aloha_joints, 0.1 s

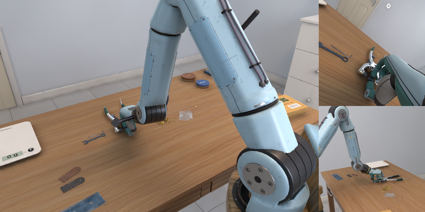R joints 37 33 5 136 19 -45 -8, 690 -380 3, 20 -22 -96, 65 -70 29, 6, tips 18 31 107, 18 60 108, 6 44 65, -10 43 57, -22 42 52. Torso joints 487. Camera 395 399 581, 18 -85 -50, -98 -21 0
[0.651, 0.583, 0.085, 2.371, 0.325, -0.777, -0.133, 0.06, 0.018, 0.031, 0.107, 0.018, 0.060, 0.108, 0.006, 0.044, 0.065, -0.010, 0.043, 0.057, -0.022, 0.042, 0.052, 0.487]

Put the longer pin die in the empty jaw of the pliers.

[0.650, 0.582, 0.085, 2.373, 0.325, -0.779, -0.133, 0.09, 0.018, 0.029, 0.107, 0.018, 0.060, 0.108, 0.006, 0.044, 0.065, -0.011, 0.043, 0.057, -0.021, 0.042, 0.052, 0.487]
